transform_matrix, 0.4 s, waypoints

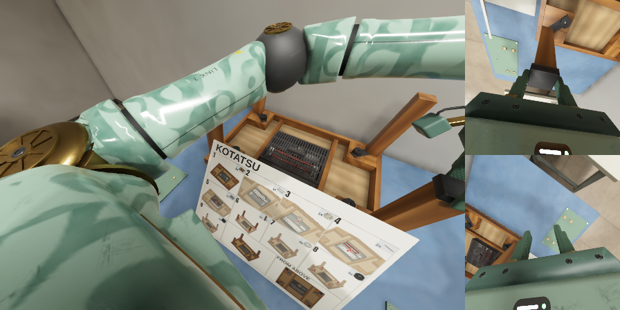R 551 -392 356, 20 -4 -98, -49 -87 -6, 45. L 542 -109 306, 9 -29 -95, 96 27 1, 50. Base. Head 48 50. Camera 173 57 545, 43 48 -77, 74 -67 0
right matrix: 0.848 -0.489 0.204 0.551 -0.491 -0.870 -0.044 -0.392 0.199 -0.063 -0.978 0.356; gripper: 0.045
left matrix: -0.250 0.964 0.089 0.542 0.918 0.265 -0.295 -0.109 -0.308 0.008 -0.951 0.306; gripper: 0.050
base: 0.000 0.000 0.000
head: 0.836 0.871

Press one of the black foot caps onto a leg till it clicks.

left matrix: -0.250 0.964 0.088 0.542 0.918 0.265 -0.295 -0.109 -0.308 0.007 -0.951 0.302; gripper: 0.040
